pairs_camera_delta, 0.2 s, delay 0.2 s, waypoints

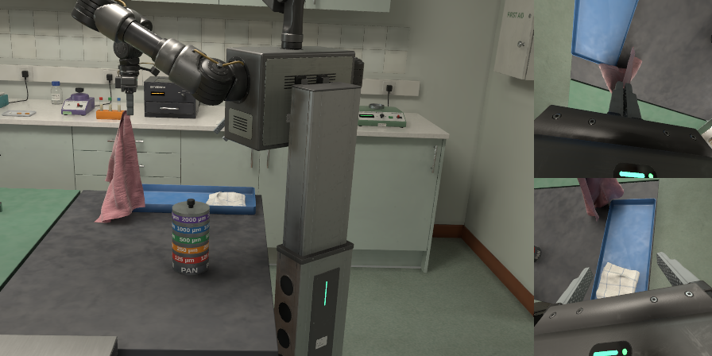R -168 -164 2082, -67 74 -3, -36 -29 89, 110. L -455 -222 1869, -5 95 30, 17 31 -94, 3. Base. Camera 743, 5 -95 -30

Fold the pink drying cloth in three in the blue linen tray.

R: position x=-7 y=-11 z=-3 rotation rx=-0.9 ry=-2.5 rz=+3.1 | L: position x=+18 y=-49 z=+12 rotation rx=+0.1 ry=-0.9 rz=-0.4 grip=+2 | base forward=+0 left=+0 turn_left=+0.0
